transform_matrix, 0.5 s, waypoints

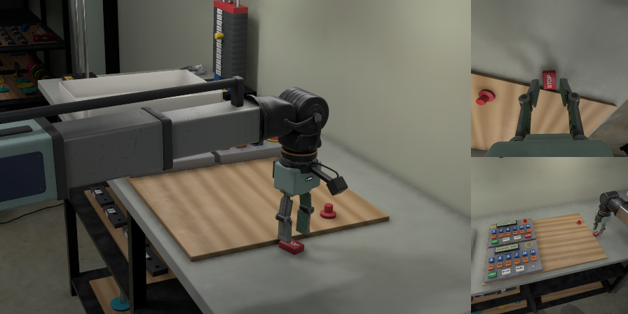R 797 48 43, 0 0 -100, -96 -28 0, 38. Base. Camera 169 -889 618, 44 82 -36, 89 -46 3
matrix: 0.276 -0.961 0.001 0.797 -0.961 -0.276 0.003 0.048 -0.002 -0.002 -1.000 0.043; gripper: 0.038
base: 0.000 0.000 0.000

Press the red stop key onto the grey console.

matrix: 0.276 -0.961 0.001 0.796 -0.961 -0.276 0.003 0.049 -0.002 -0.002 -1.000 0.020
